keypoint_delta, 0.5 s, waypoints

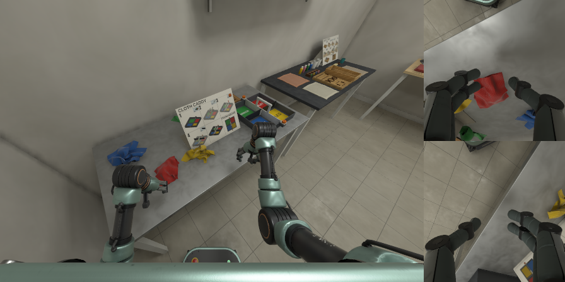R 180 616 409, -9 99 9, -93 -11 34, 42, tips 0 -30 145, 12 29 147, -12 29 147. L -249 623 252, 0 98 21, -98 3 -17, 44, tips 0 31 145, 12 -30 147, -12 -30 146. Base. Head 0 49. Camera 1552, 0 75 66, 100 0 0

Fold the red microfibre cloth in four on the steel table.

R499500500496499501504500498t500500500i500500500m500500500 L506505528505503481490502494t500498500i500502500m500502500
